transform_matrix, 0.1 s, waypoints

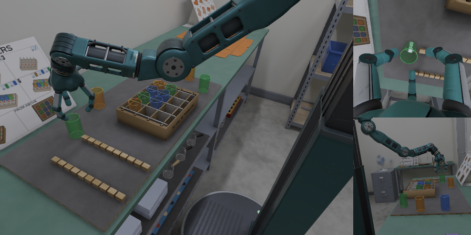R 622 229 122, 6 -3 -100, -94 33 -6, 67, tips 0 -42 152, 36 21 153, -37 21 152. Base. Camera 57 622 569, 34 -72 -61, -88 -47 5
matrix: -0.331 -0.942 0.057 0.622 -0.943 0.330 -0.029 0.229 0.008 -0.064 -0.998 0.122; gripper: 0.067; thumb: 0.000 -0.042 0.152; index: 0.036 0.021 0.153; middle: -0.037 0.021 0.152
base: 0.000 0.000 0.000

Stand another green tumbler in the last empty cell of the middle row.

matrix: -0.319 -0.946 0.065 0.630 -0.948 0.318 -0.022 0.239 0.000 -0.068 -0.998 0.114; thumb: 0.000 -0.041 0.152
